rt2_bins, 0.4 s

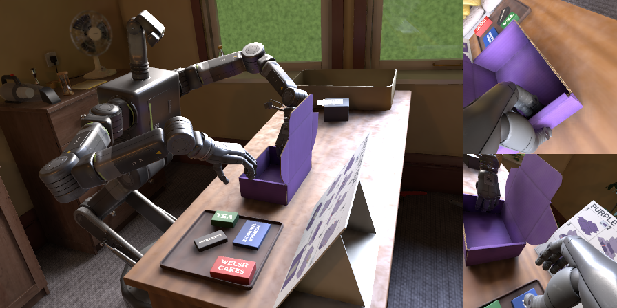R 520 -269 951, 1 24 -97, 75 64 17, 47, tips 15 16 125, 21 77 126, 4 78 125, -12 78 122, -28 80 109. L 539 109 814, 2 17 -99, 11 98 17, 6, tips 17 -34 124, 25 -55 126, 5 -55 125, -12 -53 121, -27 -51 109. Base. Camera 933 -1063 1446, -42 80 -43, 90 41 -12

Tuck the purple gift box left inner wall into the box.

0 128 128 128 128 128 128 130 128 128 128 128 128 128 128 128 128 128 128 128 128 128 128 129 128 160 128 128 128 220 128 135 128 128 121 128 128 123 128 128 122 128 128 124 128 128 128 128
